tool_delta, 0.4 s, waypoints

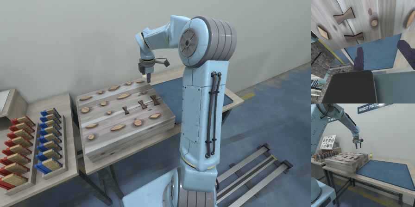R -37 411 585, -1 100 0, -38 0 92, 72. Base. Camera 630, 0 71 71, 100 0 0

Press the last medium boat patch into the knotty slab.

R485495498500500500500 B500500500
